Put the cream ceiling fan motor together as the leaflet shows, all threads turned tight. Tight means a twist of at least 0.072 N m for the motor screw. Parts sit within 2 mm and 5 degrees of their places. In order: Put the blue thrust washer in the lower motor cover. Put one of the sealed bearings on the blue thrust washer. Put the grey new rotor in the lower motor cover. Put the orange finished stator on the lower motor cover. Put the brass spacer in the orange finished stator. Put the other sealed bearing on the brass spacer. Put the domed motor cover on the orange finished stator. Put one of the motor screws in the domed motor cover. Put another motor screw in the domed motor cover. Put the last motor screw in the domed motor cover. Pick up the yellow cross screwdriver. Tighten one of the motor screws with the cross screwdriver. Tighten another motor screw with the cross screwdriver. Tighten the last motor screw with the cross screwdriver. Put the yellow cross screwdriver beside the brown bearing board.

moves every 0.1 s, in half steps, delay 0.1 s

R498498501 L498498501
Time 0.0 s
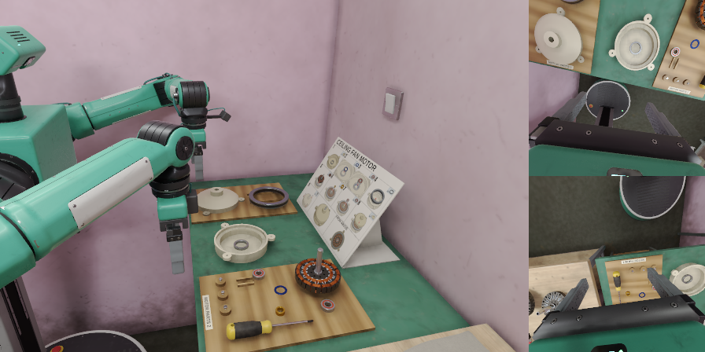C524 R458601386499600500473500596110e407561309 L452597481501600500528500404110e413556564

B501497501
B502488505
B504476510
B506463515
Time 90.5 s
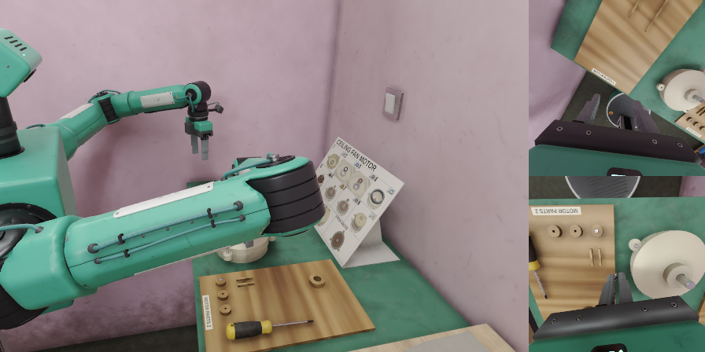C524 R493639450499600500465500594008e504555362 L444605532500600500560500420061e357571555

R551500593501518498500
R550500592501518498500
R548504591501520498500
R545512583503520499500
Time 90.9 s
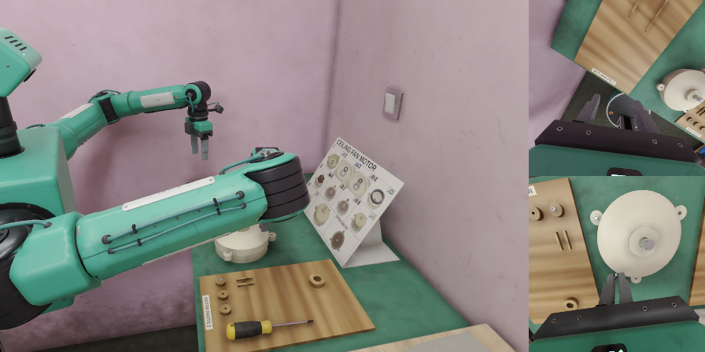C524 R504639470500600499478500597008e501560380 L444606532500600500560500420061e357571555

R532528555503516499500
R516540527501512498500
R506530507
R503510499
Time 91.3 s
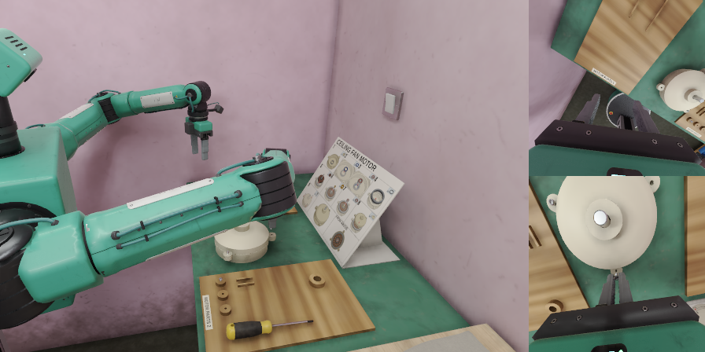C524 R508646478500600500487500599008e498567388 L444606532500600500560500420061e357571554

hold
hold
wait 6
R500502496
R500506496e497502505
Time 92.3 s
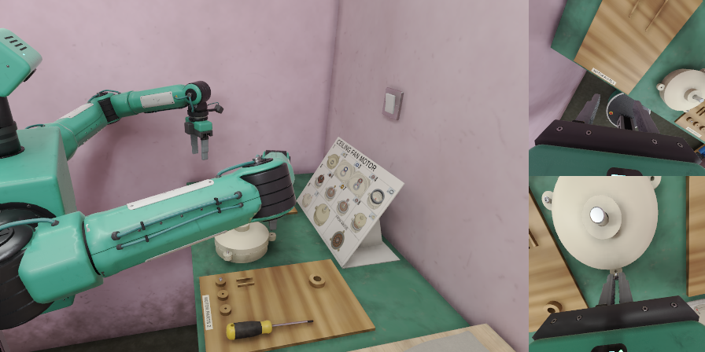C524 R509646478500600500486500599008e498567388 L444606532500600500560500420061e357571555

R502510496
R502510496
R500512496
R500510496
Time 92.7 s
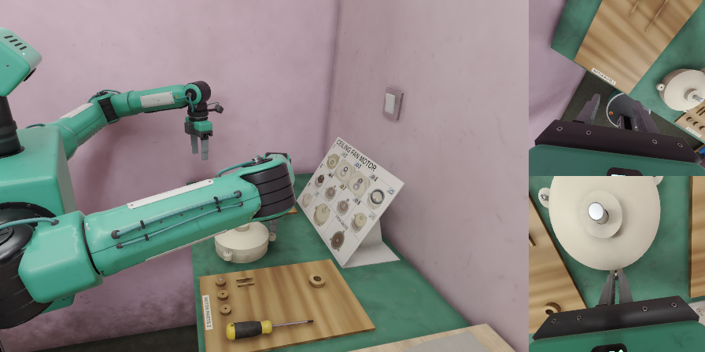C524 R509648478500600500486500599008e498567388 L444606532500600500560500420061e357571555

R499508497
R499508497
R499510497
R499510497
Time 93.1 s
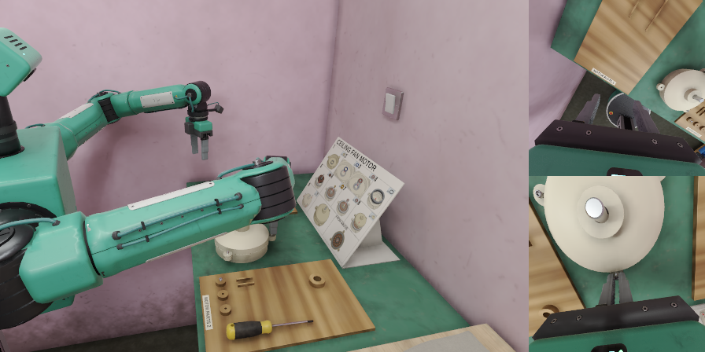C524 R509650478500600500486500599008e498569389 L444606532500600500560500420061e357571555

R499510497
R499510497
R499492497
hold
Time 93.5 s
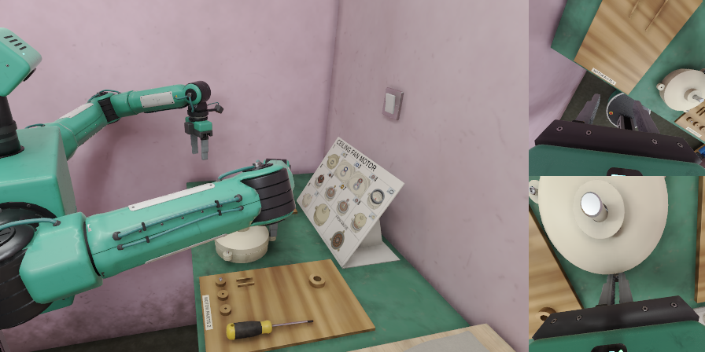C524 R509652478501600500486500599008e498569389 L444605532500600500560500420061e357571555

hold
hold
hold
hold
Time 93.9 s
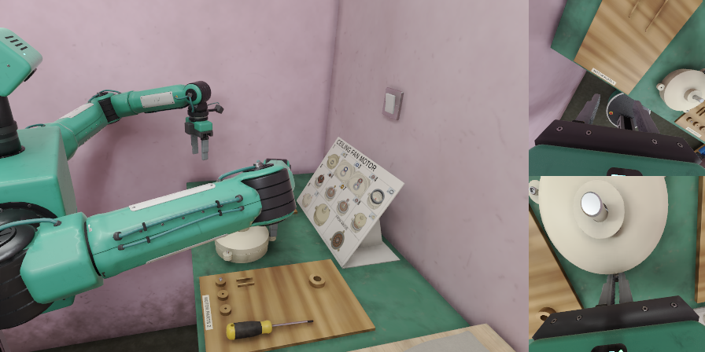C524 R509652478500600500486500599008e498569389 L444606532500600500560500420061e357571555

R497500496
hold
hold
hold
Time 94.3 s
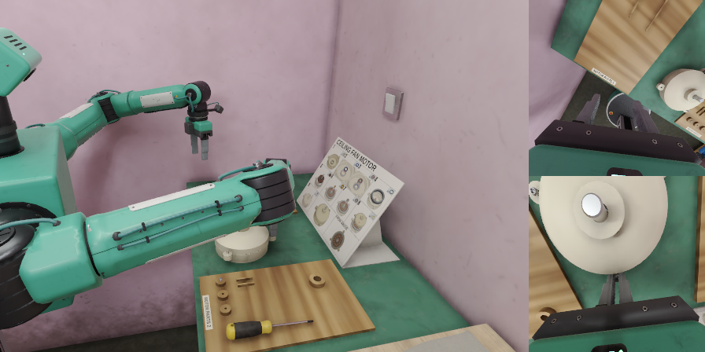C524 R509652478500600500486500599008e498569389 L444606532500600500560500420061e357571555

hold
R499498497500500500510
R499496497
hold
hold
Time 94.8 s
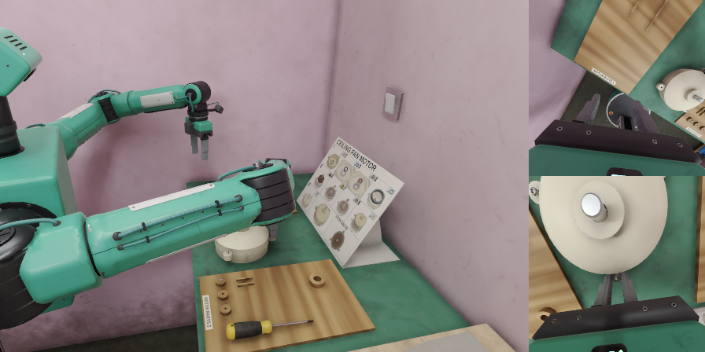C524 R509652478500600500486500599018e498569389 L444606532500600500560500420061e357571555

hold
R499496497
R499492497502500501506
R499476497
R496460494500502500500
R487446481500508500500
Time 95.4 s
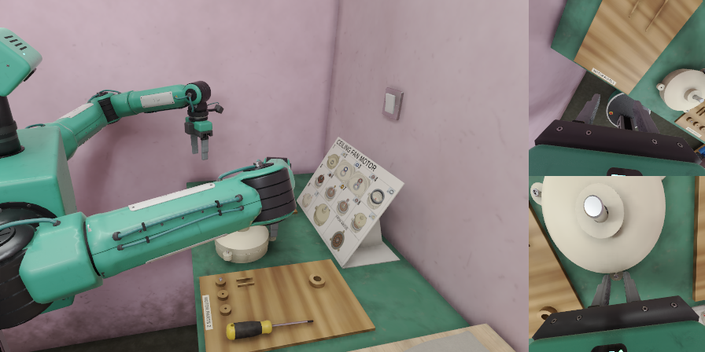C524 R509649478500600500486500599024e498567388 L444606532500600500560500420061e357571555

R475446464500514500500
R459464441500520500500
R444486423500522500500
R435496412500522500500e515464434
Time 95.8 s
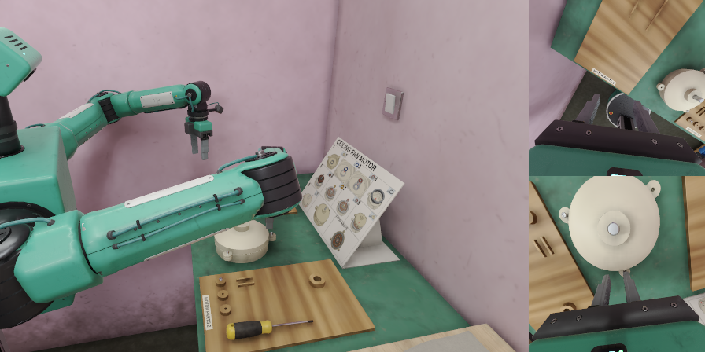C524 R503640469500600500498500600024e501559377 L444606532500600500560500420061e357571555

R434498409500522500500
R434498409499522502500
R434500409499522502500
R434500409497522501500
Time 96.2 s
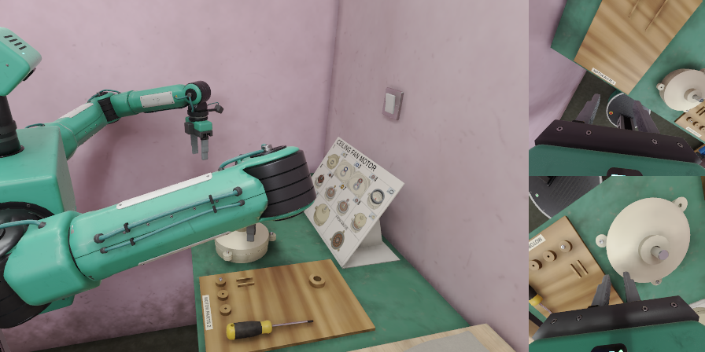C524 R489640451500600501513499599024e504552363 L444606532500600500560500420061e357571555

R436502410498524499500e500474449
R438510416500524500500e499480455
R445520425499524502500e501492465
R464534450499520502500
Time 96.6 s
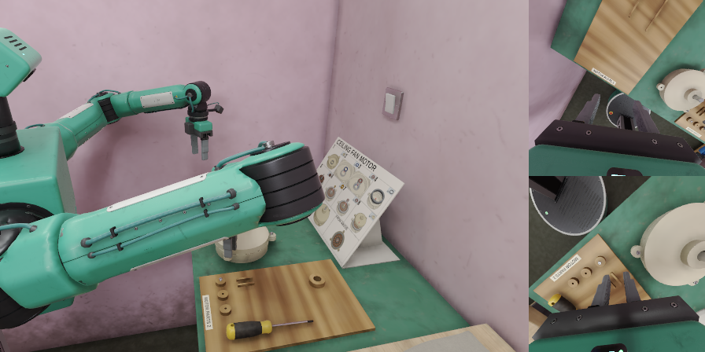C524 R476642434501600501530499595024e503547353 L444605532500600500560500420061e357571555

R483540474499514502500
R493528492
R497512496
hold
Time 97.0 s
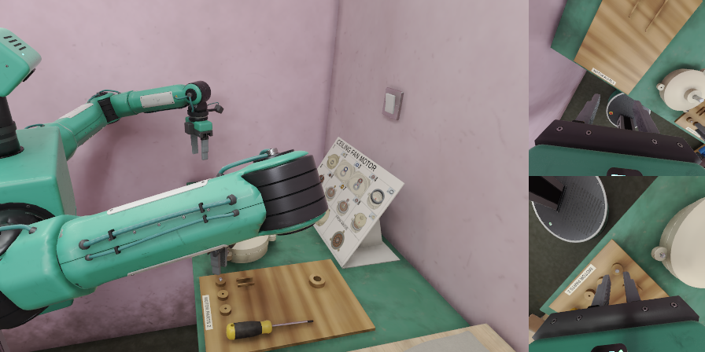C524 R472648429500600500538500593024e504550353 L444606532500600500560500420061e357571555

hold
hold
hold
R501518498
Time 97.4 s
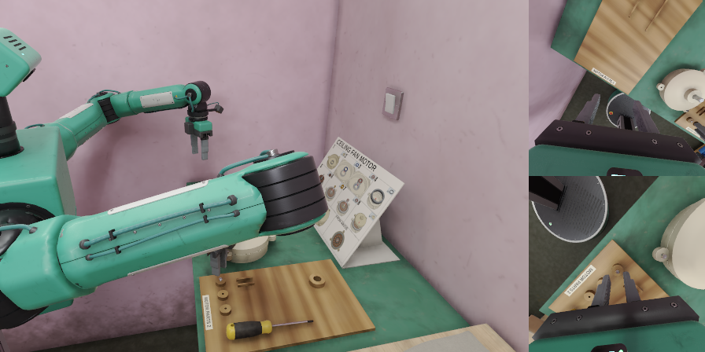C524 R472648429500600500538500593024e504550353 L444606532500600500560500420061e357571555

R498536499
R498540499
R498532499
R499518497
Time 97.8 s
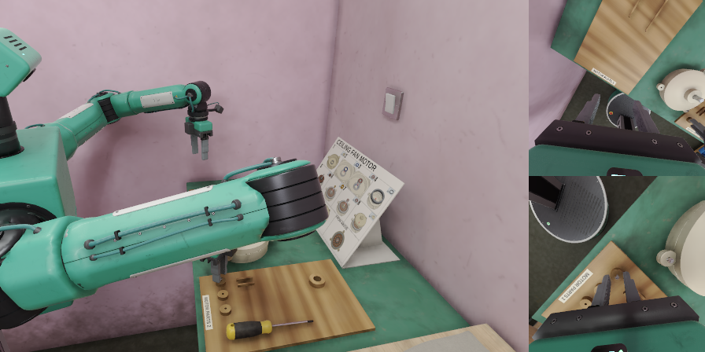C524 R472656430500600500538500593024e505555355 L444606532500600500560500420061e357571555

hold
hold
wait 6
R501500498501500498483
hold
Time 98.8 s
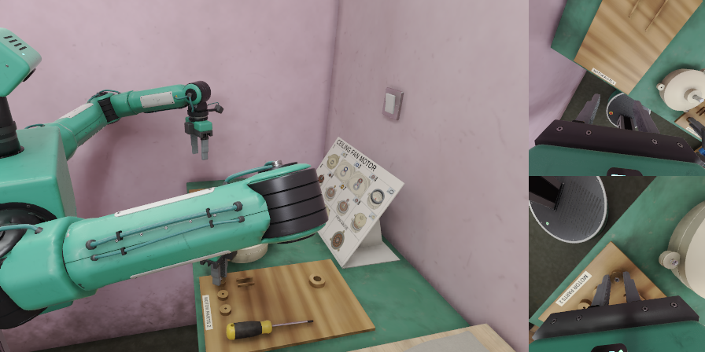C524 R472656430500600500538500593024e506555356 L444606532500600500560500420061e357571555

R499498497500500500500
hold
hold
hold
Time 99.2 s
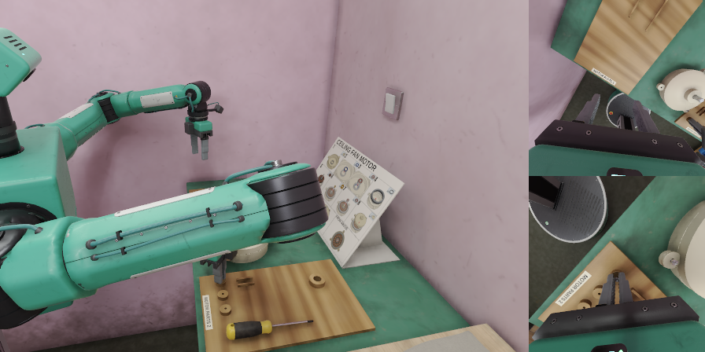C524 R472656430500600500538500593008e506555356 L444606532500600500560500420061e357571555

R499484497
R498466499500502500500e495480497
R497442505500506500500e491466496
R496426518500514500500e486458502
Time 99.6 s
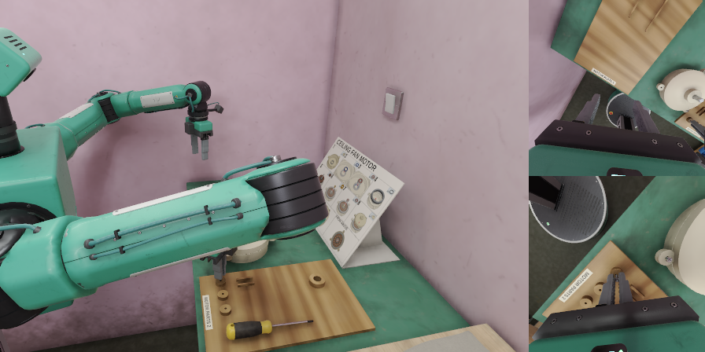C524 R472650430500600500539500592008e505551355 L444605532500600500560500420061e357571555

R496428551500520500500
R495446582500526500500
R493470605500526500500
R493490614500522500500
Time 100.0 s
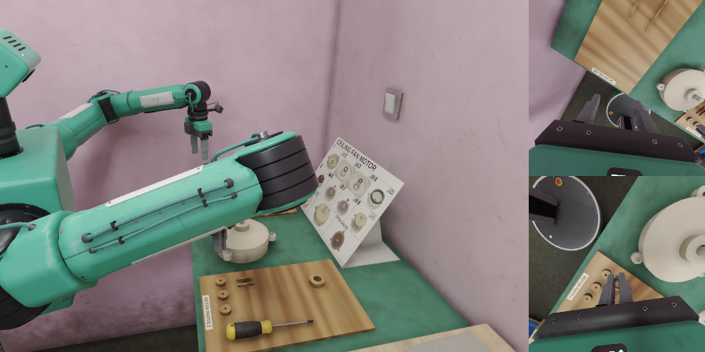C524 R472639446500600500554500584008e501546366 L444605532500600500560500420061e357571554

R492498616500520500500e473516604
R493498614500520500500e468518602
R493498614502522501500e465524598
R493502614502522501500e461532597
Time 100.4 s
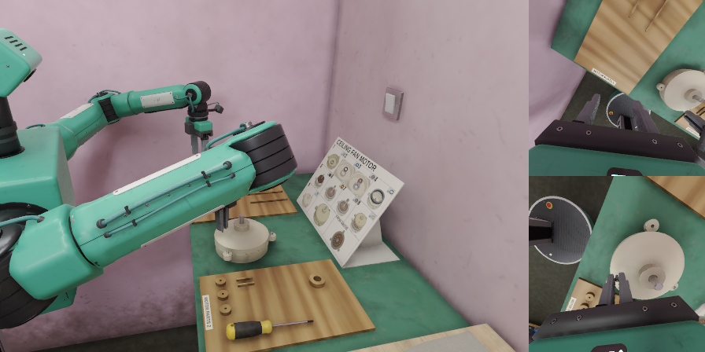C524 R471639470500600499566501575008e494550387 L444606532500600500560500420061e357571555

R496504613503522499500e455534596
R495512604501522498500e450536592
R496528573501520498500e462538566
R497544539503514499500
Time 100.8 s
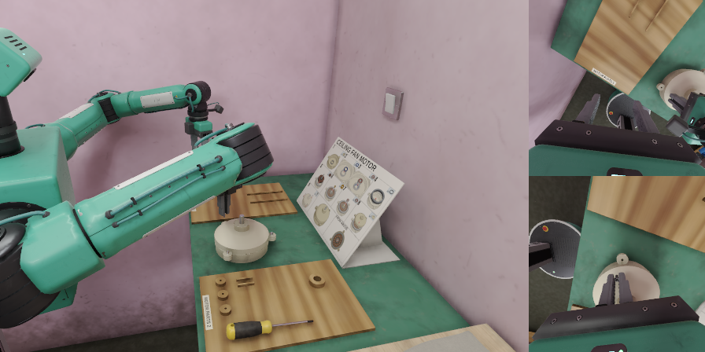C524 R470642491500600499577501564008e485556405 L444606532500600500560500420061e357571554

R501532512
R503512499
R500500496500500500500
hold
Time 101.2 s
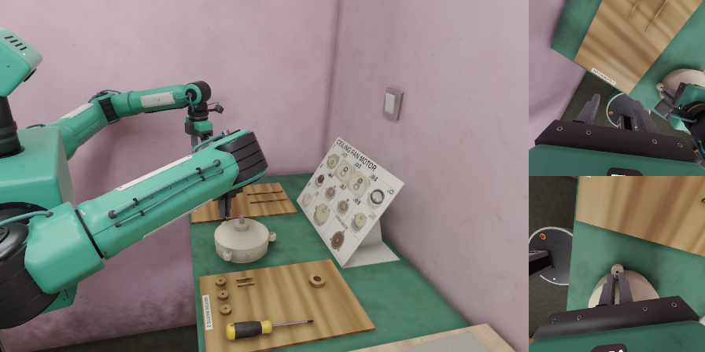C524 R470646493500600500579500562008e485559406 L444605532500600500560500420061e357571554

hold
hold
hold
hold
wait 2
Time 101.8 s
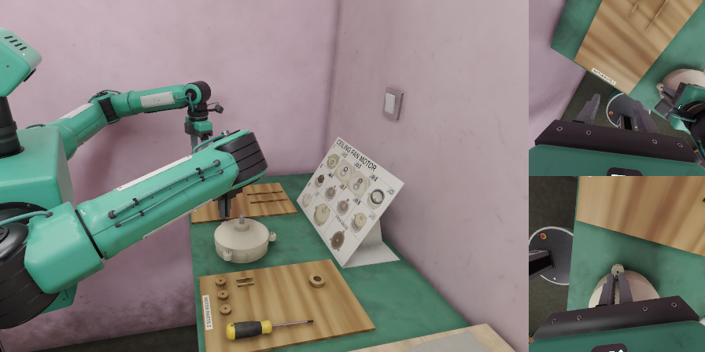C524 R470646493500600500579500562008e485559406 L444606532500600500560500420061e357571554

hold
R501502498
R501506498
R501510498
R501510498
R501510498
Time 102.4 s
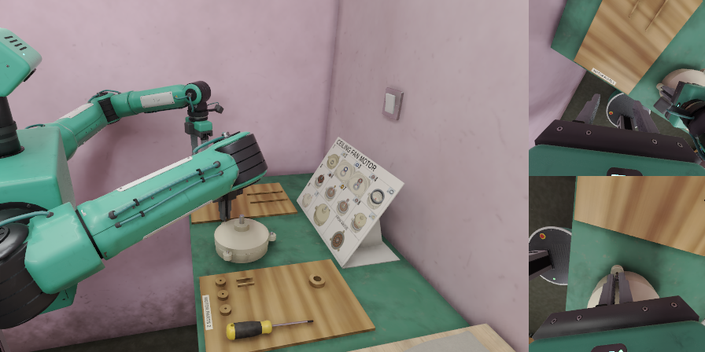C524 R470648493500600500579500562008e485561407 L444606532500600500560500420061e357571554

R499508497
R499508497
R499508497
R499510497
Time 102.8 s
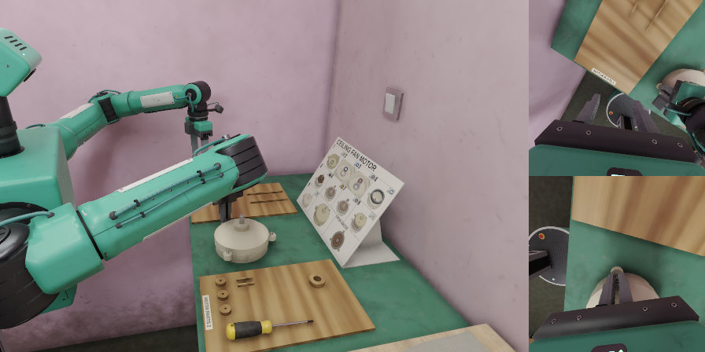C524 R470650493500600500579500562008e485562407 L444606532500600500560500420061e357571554

R499510497
hold
R499498497
hold
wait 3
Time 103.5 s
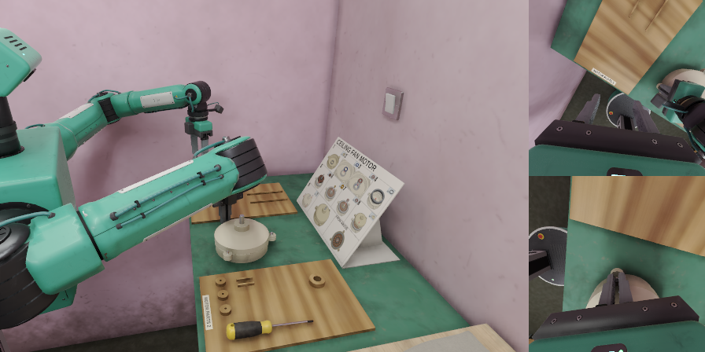C524 R470652493500600500579500562008e485563407 L444606532500600500560500420061e357571554

hold
R499498497500500500510
hold
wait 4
R499498497500500500530
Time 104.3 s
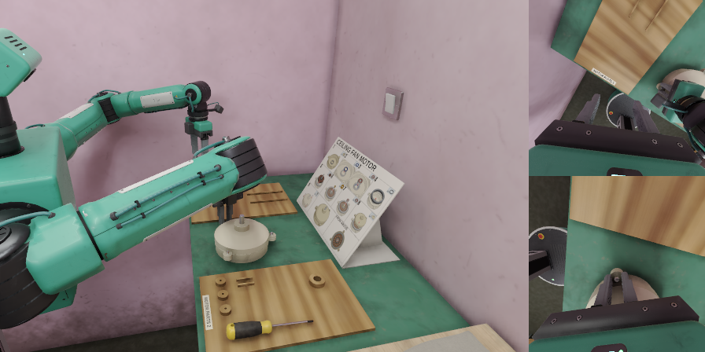C524 R470652493500600500579500562018e485563408 L444606532500600500560500420061e357571554

R499486497
R499466497
R501440494503496499500
R503422488503486499500
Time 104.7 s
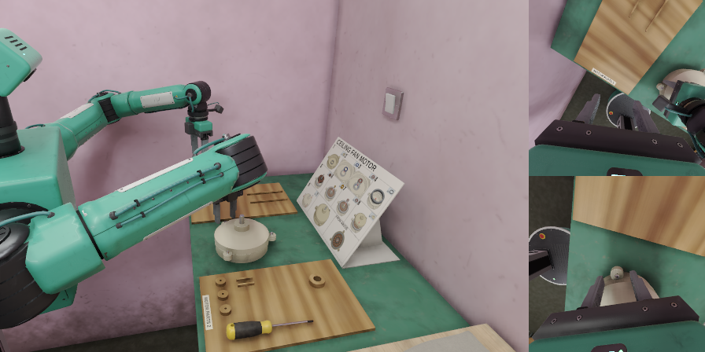C524 R470646493500600500578500562048e485560406 L444606532500600500560500420061e357571554

R509416467500478500500
R517422440500472500500
R526442413500468500500
R533470396500464500500e545474409
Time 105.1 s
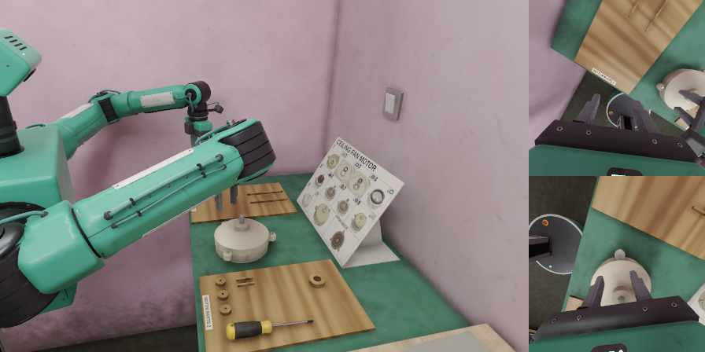C524 R474630483501600501565499576048e491550394 L444606532500600500560500420061e357571555

R536490386500464500500e546484402
R537498385500468500500e541490398
R535500384498472499500
R535500384498472499500
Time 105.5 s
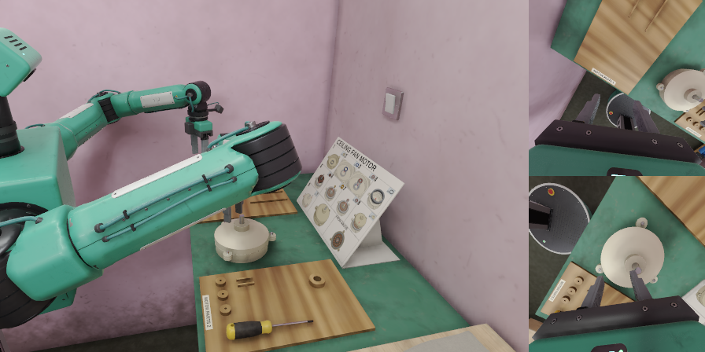C524 R481629460500600501546499589048e499547372 L444606532500600500560500420061e357571554

R537498385500472500500
R537498385499472502500e520502388
R537500385498472499500
R534500386498472499500
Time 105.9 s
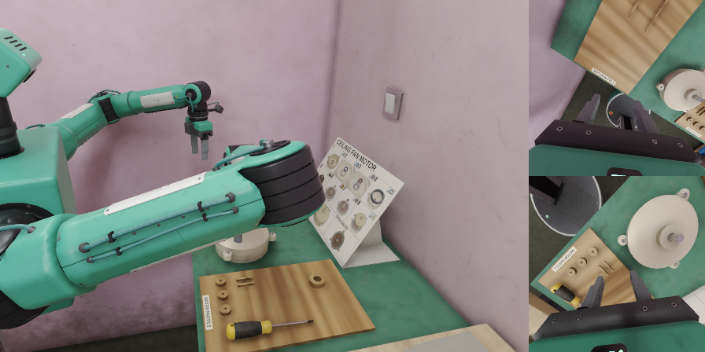C524 R488629436500600501526499596048e504547348 L444605532500600500560500420061e357571555

R535500384498472499500
R537498385500472500500e492514381
R537498385500472500500e485516382
R537498385498472499500e479522384
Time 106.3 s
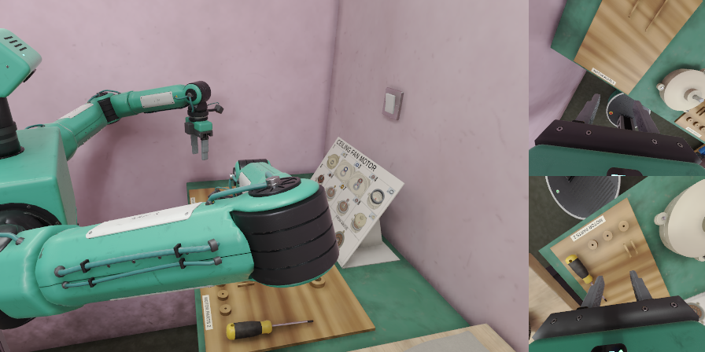C524 R496629412500600501506499600048e502550322 L444606532500600500560500420061e357571555

R534508390498470499500e475528393
R531526402500468500500e475534408
R522542429500472500500
R512550461498478499500
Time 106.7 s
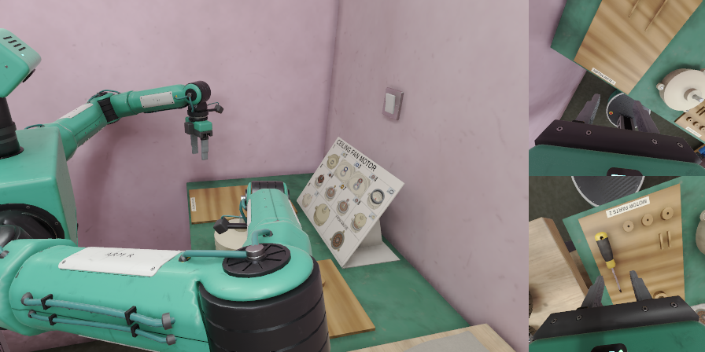C524 R502634392500600501484499599048e497557302 L444605531500600500560500420061e357571555

R502542486498486499500
R499522497
R498506499
hold
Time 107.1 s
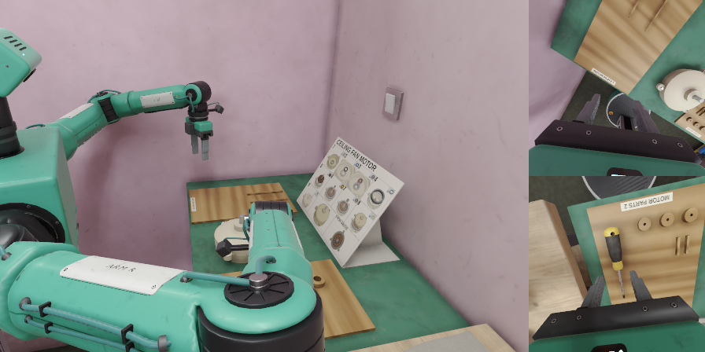C524 R502640391500600500478500598048e497560301 L444606532500600500560500420061e357571555

hold
hold
R500498500
hold
hold
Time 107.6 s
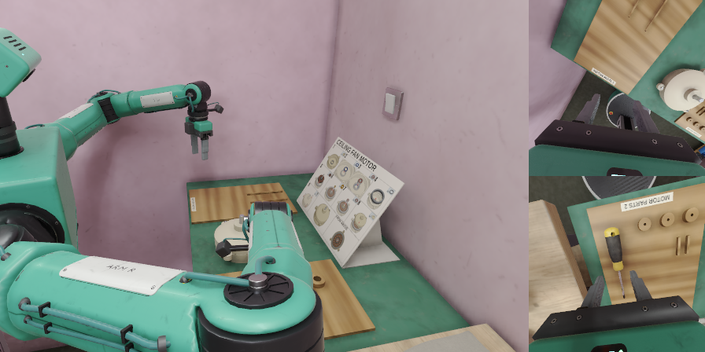C524 R503640391500600500478500598048e497560301 L444605532500600500560500420061e357571555

R498498499
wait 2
R497524501
R496552503
R496566503e515522525
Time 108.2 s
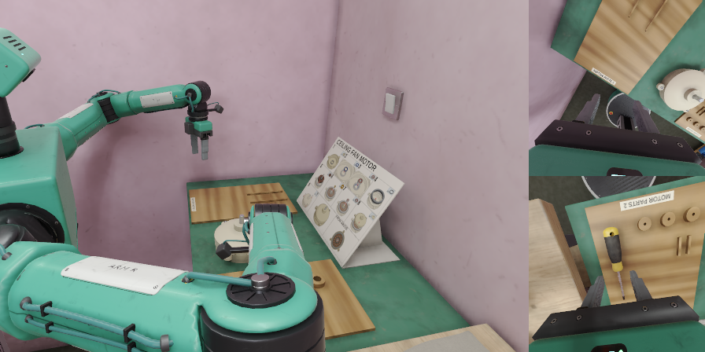C524 R502645391500600500478500598048e498562302 L444605532500600500560500420061e357571555

R497562501
R498554499
R496544498
R498524499
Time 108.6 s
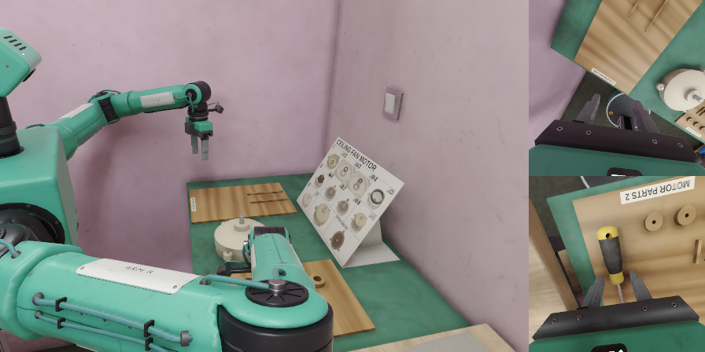C524 R502657391500600500478500598048e500566305 L444605532500600500560500420061e357571555

R498508499
hold
R498498499500500500467
hold
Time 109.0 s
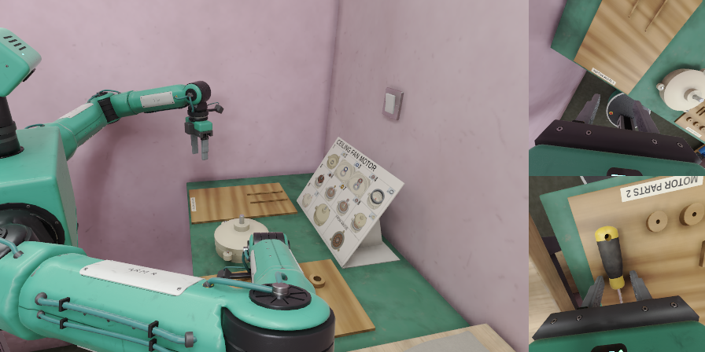C524 R502658391500600500478500598036e501567306 L444605532500600500560500420061e357571555

hold
hold
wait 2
R498462499 L508474477500498500492
R496428503501500503500 L520448458500496500500
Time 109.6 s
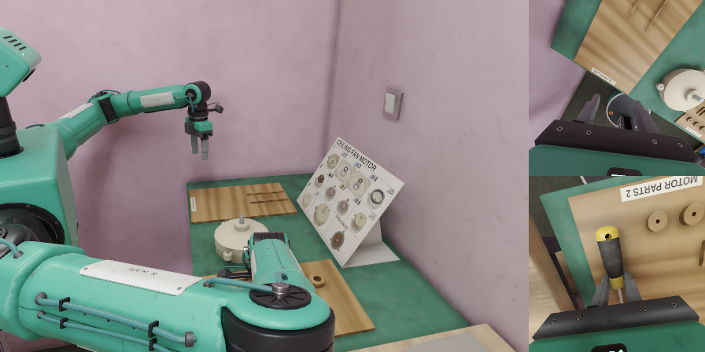C524 R502658391500600500478500598026e500566305 L444605531500600500560500420059e358570554

R491418514504506515500e493470497 L528428440500494500500
R486428524506512529500 L531422435500492500500e560448484
R485432537509518542500 L533418434500492500500e557428478
R481434544510522549500 L532418436502494501500e553418472
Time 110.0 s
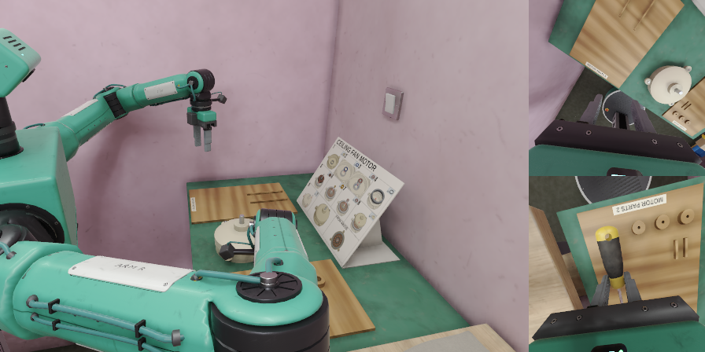C524 R500642396486599504484494599026e499561305 L450591519500600500564500423053e369560551

R477434549511524552500 L532420431502494501500e555424468
R477432549511522552500 L533424429500492500500e551420462
R479432550513522552500 L536434424500492500500e555428458
R481436551513522552500 L538444419501492498500e562444456
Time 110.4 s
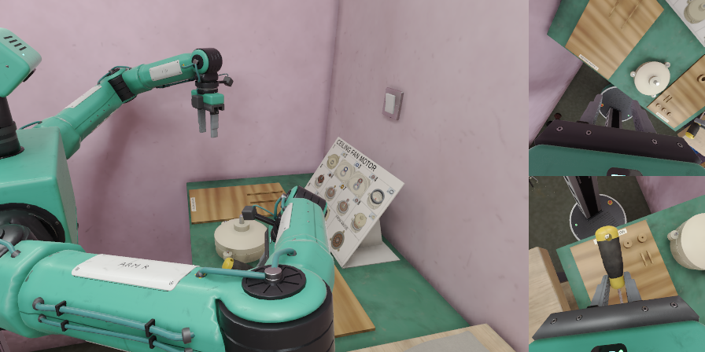C524 R497629406453587516505485599026e501563308 L458575505499600500568501427053e380543544

R482440551511524552500 L544460410501492498500e570458454
R483442554511524552500 L548474408498492499500
R482440558511524552500 L547486405498494499500
R481438564511522552500 L545494404500494500500
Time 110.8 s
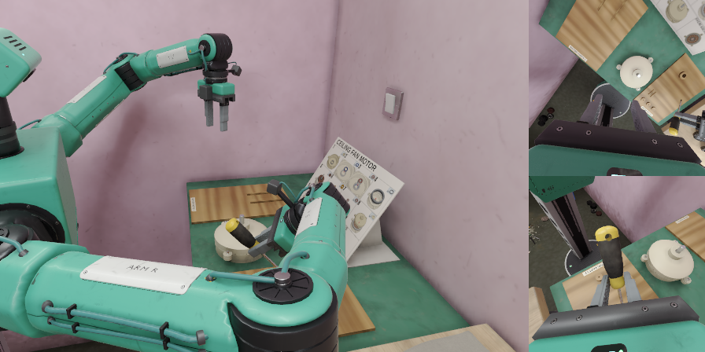C524 R493617417429563533528483594026e503569312 L468567487499600500572500431053e395536534

R482438571511522552500 L545498404500492500500e572478441
R484442572513524552500 L547500405500492500500e569478437
R486446573513524552500 L547500405499494497500e569482433
R487452569512522550500 L546500402499494497500
